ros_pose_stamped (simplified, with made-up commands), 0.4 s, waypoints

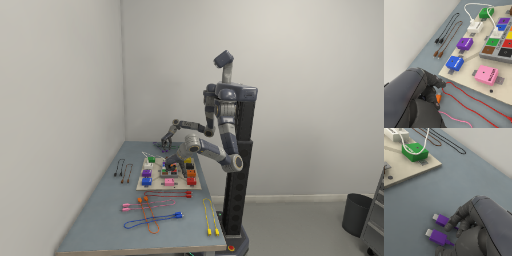R 408 -315 826, -10 25 -96, 92 38 0, 15, tips 15 26 125, 15 68 125, 6 43 74, -10 40 66, -21 39 59. L 357 373 964, -8 -11 -99, -82 57 0, 71, tips 15 12 123, 15 -104 124, 6 -44 74, -10 -40 66, -22 -39 60. Base. Camera 397 1345 1485, -11 -96 -27, -99 10 5
right_pose: {position: {x: 0.4078, y: -0.3146, z: 0.8258}, orientation: {x: -0.551, y: -0.823, z: -0.077, w: 0.115}}
right_gripper: {position: 0.0145}
right_thumb: {thumb_x: 0.0150, thumb_y: 0.0261, thumb_z: 0.1247}
right_index: {index_x: 0.0152, index_y: 0.0679, index_z: 0.1253}
right_middle: {middle_x: 0.0060, middle_y: 0.0433, middle_z: 0.0743}
right_ring: {ring_x: -0.0097, ring_y: 0.0399, ring_z: 0.0657}
right_little: {little_x: -0.0210, little_y: 0.0393, little_z: 0.0594}
left_pose: {position: {x: 0.3565, y: 0.3733, z: 0.9640}, orientation: {x: 0.460, y: -0.885, z: 0.032, w: 0.063}}
left_gripper: {position: 0.0709}
left_thumb: {thumb_x: 0.0152, thumb_y: 0.0123, thumb_z: 0.1230}
left_index: {index_x: 0.0153, index_y: -0.1037, index_z: 0.1244}
left_middle: {middle_x: 0.0060, middle_y: -0.0435, middle_z: 0.0743}
left_ring: {ring_x: -0.0099, ring_y: -0.0401, ring_z: 0.0664}
left_little: {little_x: -0.0215, little_y: -0.0388, little_z: 0.0602}
base: {forward: 0.0000, left: 0.0000, turn_left: 0.000}

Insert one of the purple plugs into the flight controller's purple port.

right_pose: {position: {x: 0.4074, y: -0.3136, z: 0.8127}, orientation: {x: -0.555, y: -0.821, z: -0.077, w: 0.114}}
right_gripper: {position: 0.0154}
right_thumb: {thumb_x: 0.0152, thumb_y: 0.0261, thumb_z: 0.1247}
right_index: {index_x: 0.0158, index_y: 0.0668, index_z: 0.1253}
right_middle: {middle_x: 0.0059, middle_y: 0.0433, middle_z: 0.0738}
right_ring: {ring_x: -0.0098, ring_y: 0.0398, ring_z: 0.0657}
right_little: {little_x: -0.0213, little_y: 0.0393, little_z: 0.0587}
left_pose: {position: {x: 0.3565, y: 0.3730, z: 0.9643}, orientation: {x: 0.460, y: -0.885, z: 0.032, w: 0.063}}
left_gripper: {position: 0.0710}
left_thumb: {thumb_x: 0.0151, thumb_y: 0.0120, thumb_z: 0.1231}
left_index: {index_x: 0.0160, index_y: -0.1057, index_z: 0.1242}
left_middle: {middle_x: 0.0060, middle_y: -0.0435, middle_z: 0.0742}
left_ring: {ring_x: -0.0100, ring_y: -0.0402, ring_z: 0.0664}
left_little: {little_x: -0.0214, little_y: -0.0390, little_z: 0.0604}
base: {forward: -0.0004, left: 0.0005, turn_left: 0.000}
